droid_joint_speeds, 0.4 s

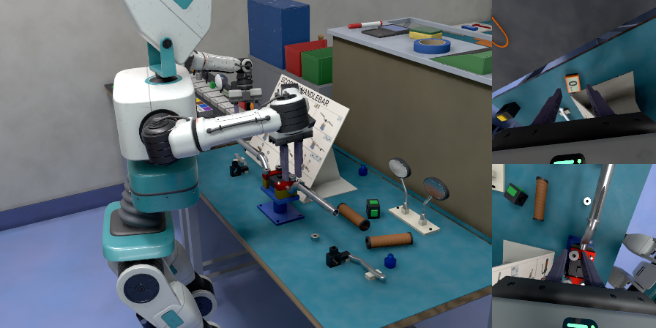R joints 100 10 -101 91 -81 81 -29, 428 14 146, 1 0 -100, -95 -32 0, 34. L joints 96 75 -118 52 -62 81 -122, 395 613 73, -2 -26 -97, 100 -5 -1, 62. Torso joints 338. Base. Camera 40 -1574 930, 14 90 -41, 98 -17 -5

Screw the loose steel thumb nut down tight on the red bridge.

[-0.07, 0.03, 0.08, 0.00, -0.06, 0.06, -2.23, 0.73, 0.00, 0.00, 0.00, 0.00, 0.00, 0.00, 0.00, 0.52, -0.002, 0.000, 0.000, 0.000]
